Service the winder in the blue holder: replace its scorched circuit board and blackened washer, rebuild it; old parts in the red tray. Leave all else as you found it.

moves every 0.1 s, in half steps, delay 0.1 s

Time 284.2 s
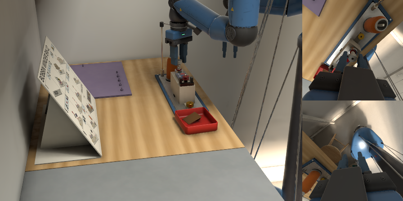C524 R580649684500600500598500481033e654584656 L523639640499600501571500570034e568591574

L500500500500394500500
L500500500500394500500
L500500500500392500500
L500500500500392500500
L500500500500392500500
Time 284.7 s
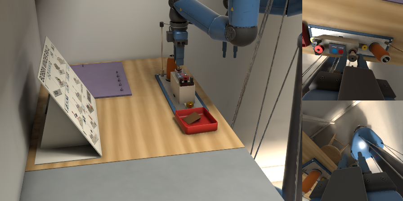C524 R580649684500600500598500481033e654584656 L523639640499600500477500597034e568591574

L500498500502394499500
L500498500502400499466
L500500500500434500500
L500500500500480500500
L500500500500538500500
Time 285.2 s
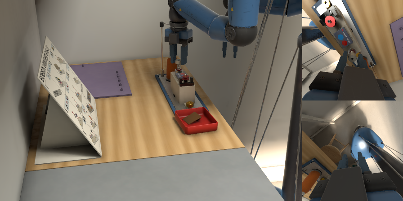C524 R580649684500600500598500481033e654584656 L523639640500600500414500552034e568591574

L500500500500584500500
L500500500500604500500
L500500500500606500500
L500500500500608500500
L502500499500608500500
